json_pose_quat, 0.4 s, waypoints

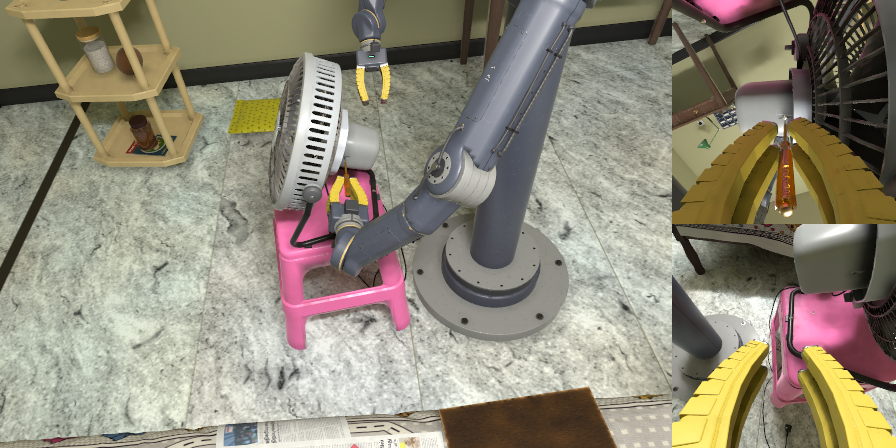R 370 -202 658, 0 77 -64, 100 0 0, 35. L 470 145 660, 3 -100 -3, 96 2 28, 9. Camera 423 1111 1589, 6 -67 -74, -100 2 -10
{"right": {"position": [0.370, -0.202, 0.658], "rotation": [0.299, -0.640, -0.641, -0.300], "gripper": 0.035}, "left": {"position": [0.470, 0.145, 0.660], "rotation": [0.562, 0.569, 0.439, -0.410], "gripper": 0.009}}

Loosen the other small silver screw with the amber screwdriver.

{"right": {"rotation": [0.299, -0.640, -0.642, -0.300], "gripper": 0.034}, "left": {"position": [0.470, 0.145, 0.657], "rotation": [0.562, 0.568, 0.441, -0.409], "gripper": 0.000}}
